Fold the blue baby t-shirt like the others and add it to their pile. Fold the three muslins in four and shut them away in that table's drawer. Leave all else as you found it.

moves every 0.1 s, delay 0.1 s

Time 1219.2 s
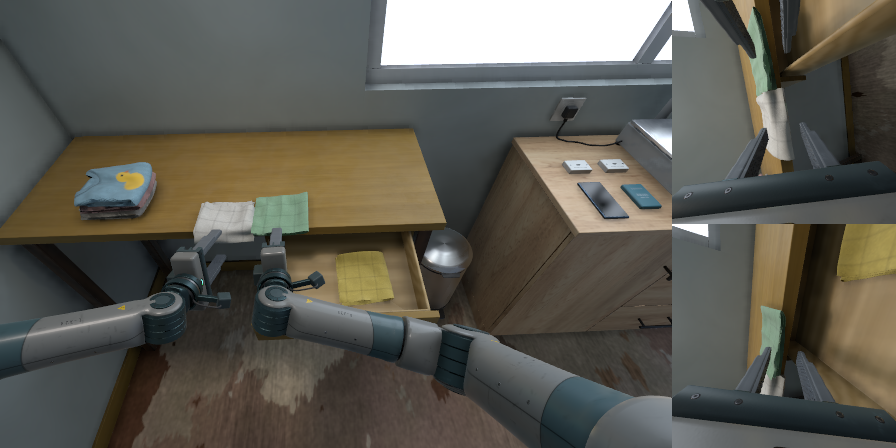C549 R456663377487540591502592460047e547641296 L419664374504541591501591459059e348604274 E497549

hold
hold
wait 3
R503499500 L503498499
hold
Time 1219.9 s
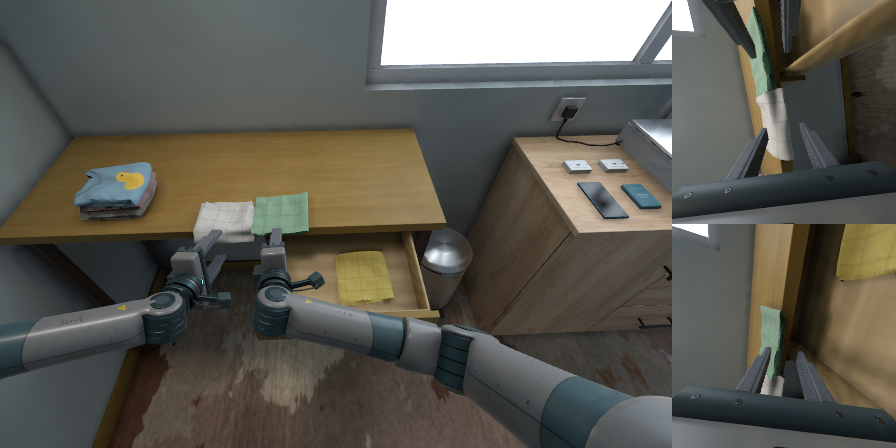C549 R456663377487540591502592460047e547641296 L419664374504541591501591459059e348604274 E497549

hold
hold
hold
R500497503500500500503 L501500504
R499496507 L500501509
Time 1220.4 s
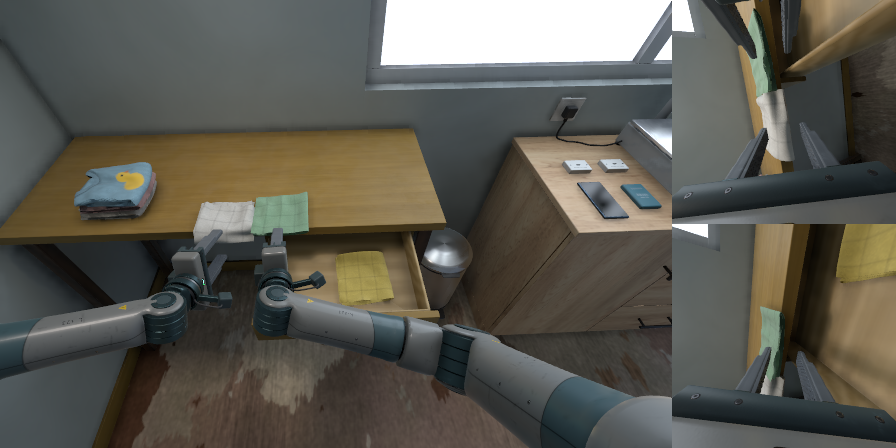C549 R456663377487540591502592460047e547641296 L420664374504541591501591459059e349604274 E497549

R499496512 L500501514
R499497514 L500501517e506499511
R500497516 L500500518e506498512
R500497516 L500500518e506498512
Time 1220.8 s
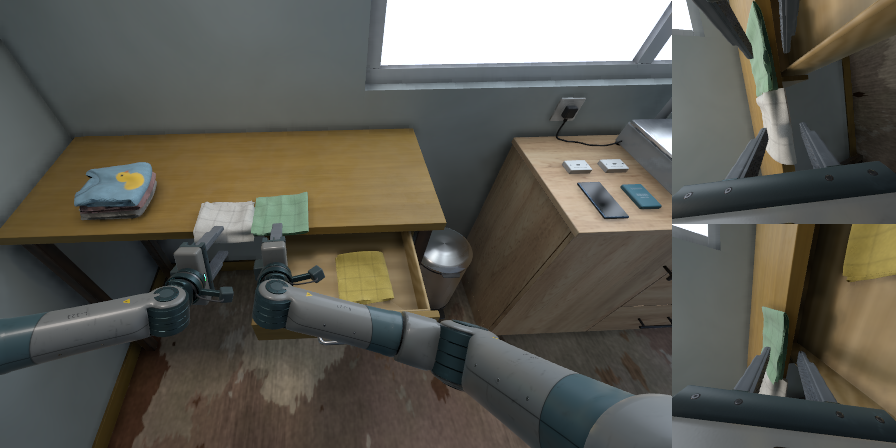C549 R456663381488540591502592460050e546640298 L420664378504541591501591459059e350604276 E497549

R501498515 L500499516
R500498512500500500497 L500498514500500500496
R500496507 L500495508
R500493503 L501491503501500500493
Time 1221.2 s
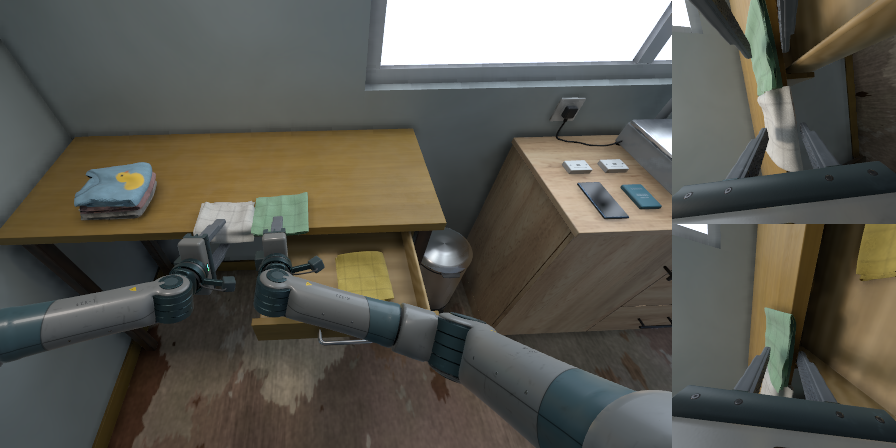C549 R455662386488540591502592460047e545638300 L419665384504541591501591459055e352604279 E497549

R501490500 L501488499
R501489499501500500491 L501487497500500500490
R501490498 L501487497
R501493497500500500490 L501488497500500500490
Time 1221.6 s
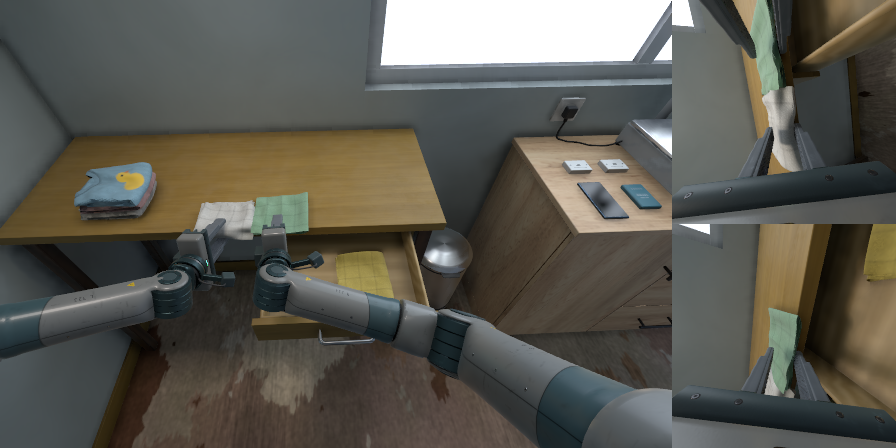C549 R455660387488540591503592460038e545637301 L419662385504540591502592460038e351602280 E497549

R501496497 L501491497
R501498497500500501490 L501494497500500500490
R501501497 L501499497
R501503496500500500494 L501502497500500500491
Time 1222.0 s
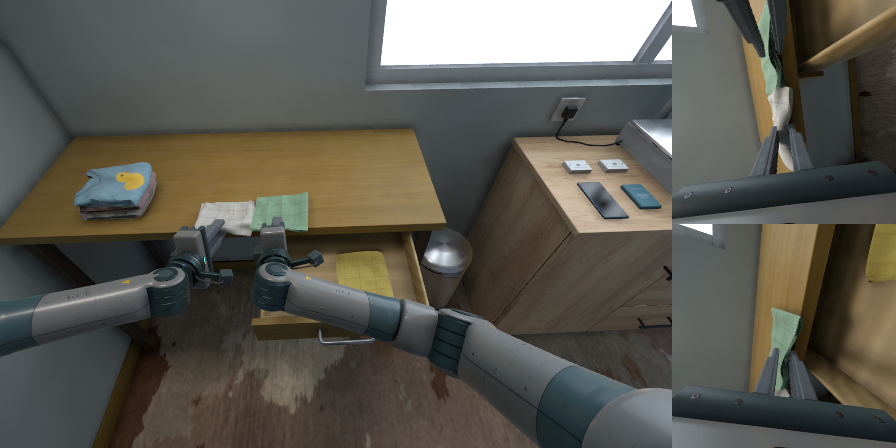C549 R455658387488540591502592460018e545637301 L419659384504540591502591460018e350601279 E497549

R501504497 L501504496500500500491
R501504497500500500488 L501504497500500500493
R501504497e500499501 L501504497500500501493
R501504496 L501504497
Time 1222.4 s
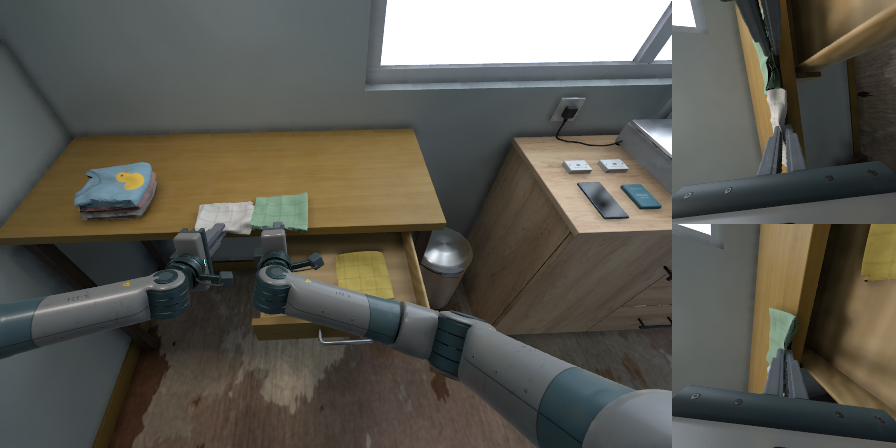C549 R455660386488540591502592460003e545638300 L419660384505541591502591459007e350602279 E497549

R502503497 L501502497
hold
L501500498
hold
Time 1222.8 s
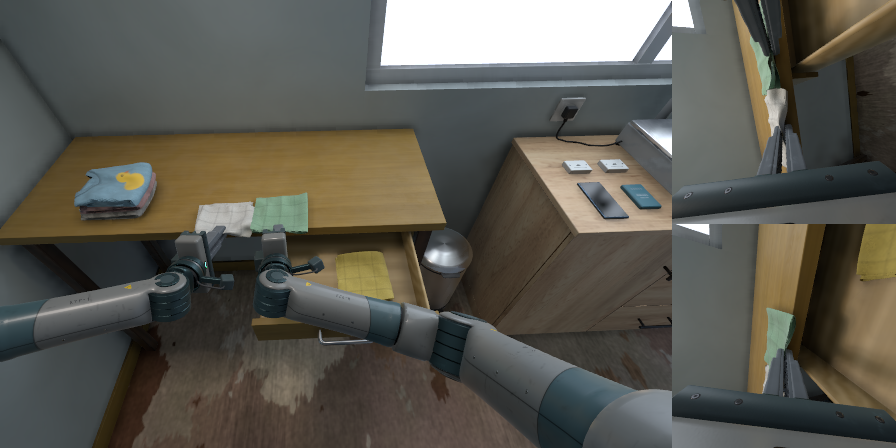C549 R455661385487540591502592460003e545638300 L419661383504541591501591459008e350602279 E497549

hold
L501499499
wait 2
L501496501500500500511
L501493502500500500525
L501493503
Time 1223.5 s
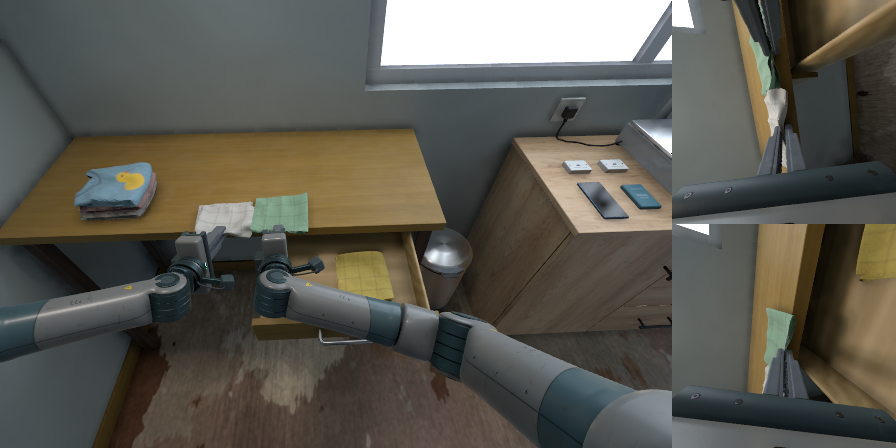C549 R455662385487540591502592460003e546638300 L419661383504541591501591459010e350602279 E497549

L500495502500500500512
L501499500
L501502497501500500510
L501505496
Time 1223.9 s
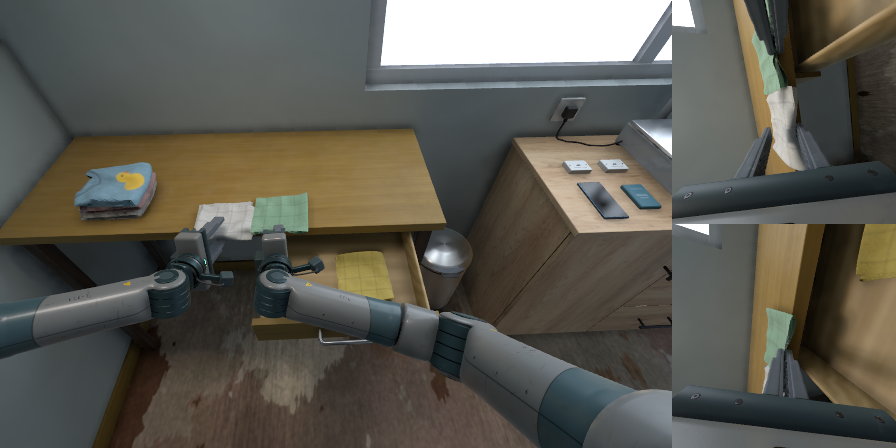C549 R455662385487540591502592460003e546638300 L419660384504541591501591459045e350602279 E497549

L501507495500500500506
L501510495
L501511496e503504501
L501508497e502502501
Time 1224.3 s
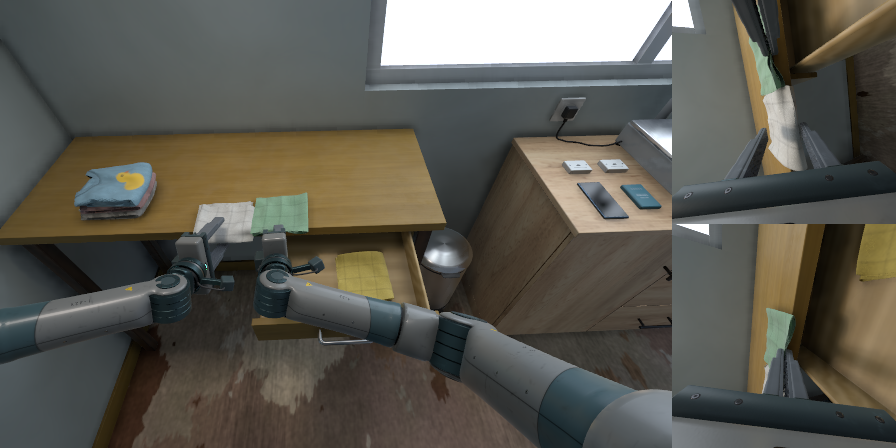C549 R455662385487540591502592460003e546638300 L419663383504541591501591459061e351603278 E497549

hold
hold
hold
hold
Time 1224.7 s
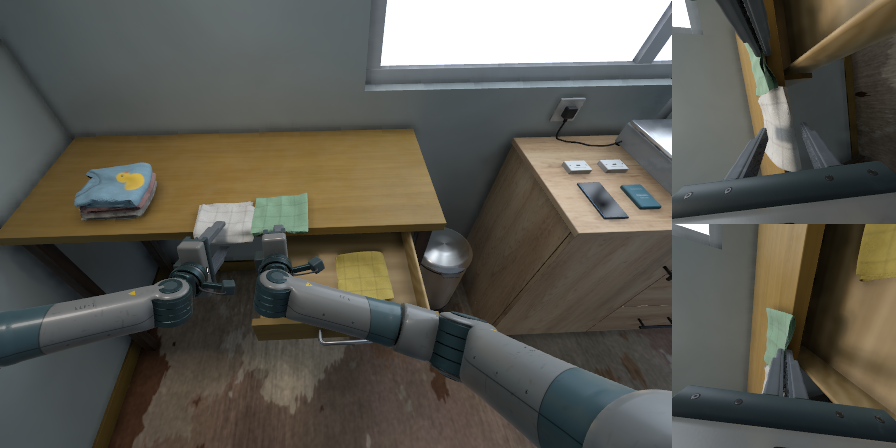C549 R455662385487540591502592460003e546638300 L419665382504541591501591459061e351604278 E497549

L500499504
L500500508501500500497
L500499511
L500499511500500500497
L501496507
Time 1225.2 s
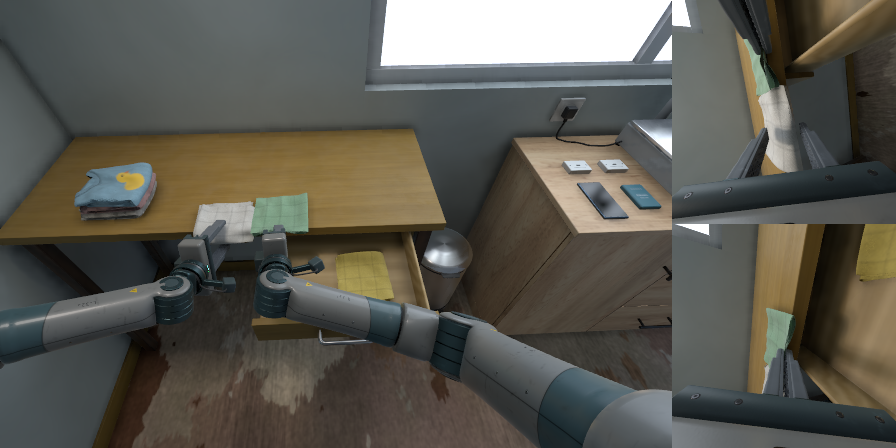C549 R455662385487540591502592460003e546638300 L419666384504540592501592460058e352604279 E497549

L501495502500500500496
L501494498
L501493495500500500495
L501493494
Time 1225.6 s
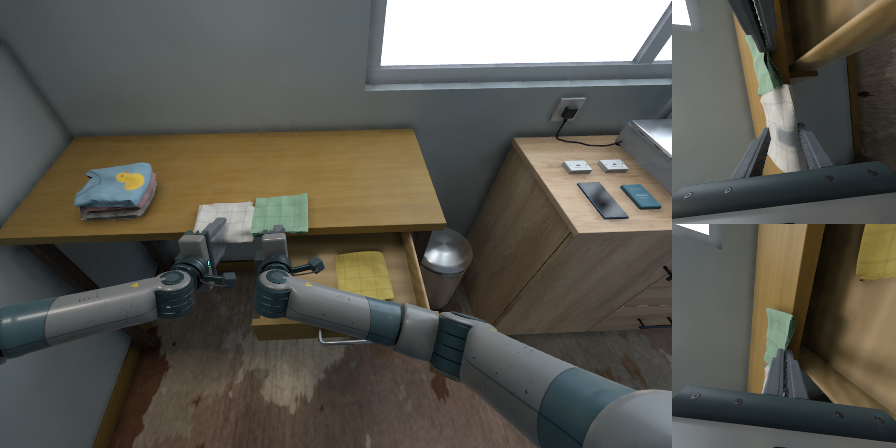C549 R455662385487540591502592460003e546638300 L419664386504540591502591460051e352604280 E497549

L502492493500500500494
L501492494
L501492494500500500493
L501492494
